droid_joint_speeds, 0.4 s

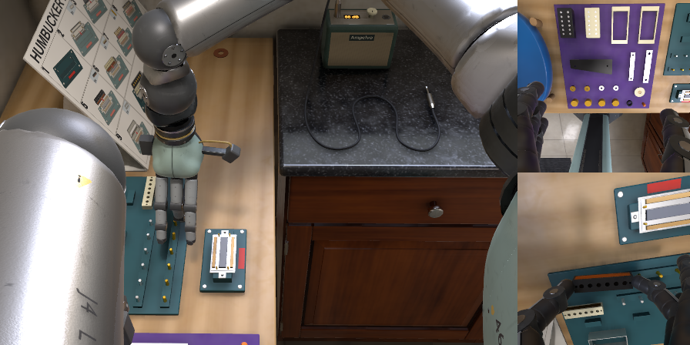R joints 106 63 -122 100 -70 4 35, 493 -413 57, 0 1 -100, -1 100 1, 65, tips 0 -43 145, 23 86 141, 0 40 146, -23 89 140. L joints 130 4 -116 98 -62 37 -86, 484 -28 256, 0 0 -100, 0 -100 0, 126, tips 0 76 145, 23 -74 147, 0 -74 147, -23 -74 147. Torso joints 718. Base. Camera 311 150 769, 7 -66 -75, -100 -10 0

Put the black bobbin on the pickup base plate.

[0.01, -0.01, 0.00, 0.68, 0.00, -0.22, 0.50, 0.60, 0.000, 0.000, 0.000, 0.000, -0.005, 0.002, 0.000, 0.000, 0.000, 0.000, -0.013, 0.007, -0.01, 0.00, 0.00, 0.00, 0.00, -0.01, 0.00, 0.00, 0.000, 0.000, 0.000, 0.000, 0.000, 0.000, 0.000, 0.000, 0.000, 0.000, 0.000, 0.000, 0.005, 0.000, 0.000, 0.000]
